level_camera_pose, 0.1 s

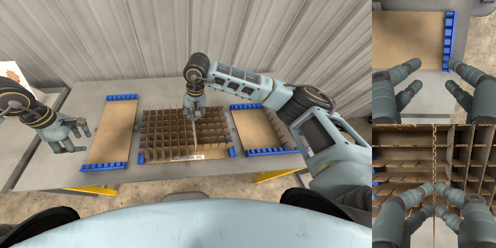R 32 444 331, 0 100 0, -100 0 -8, 0, tips 18 -6 130, 19 7 130, -19 7 131, -19 -7 130. L -374 412 191, 0 100 0, 9 0 -100, 34, tips 19 25 131, 19 -25 131, -19 -25 131, -19 25 131. Base. Head -4 57. Camera 593, 0 84 54, 100 0 0
R508611333500600500400500492000t500500500i500500500m500500500r500500500 L407603298500600500509500400034t500500500i500500500m500500500r500500500 B500500500 E500500

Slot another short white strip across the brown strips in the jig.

R508612333500600500400500492000t500511494i500483491m500481490r500517491
